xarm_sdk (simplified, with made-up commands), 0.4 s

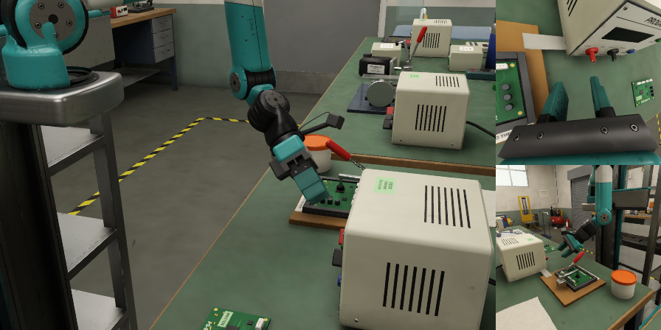R 626 64 87, 61 -45 -65, -2 -83 56, 37. Camera 780 -763 495, -30 87 -39, 95 32 -2
arm.set_servo_cartesian([626.5, 64.4, 87.2, 139.3, -31.0, 22.5])
arm.set_gripper_position(333)

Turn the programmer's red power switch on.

arm.set_servo_cartesian([649.9, 8.3, 56.9, 130.0, -23.6, 25.2])
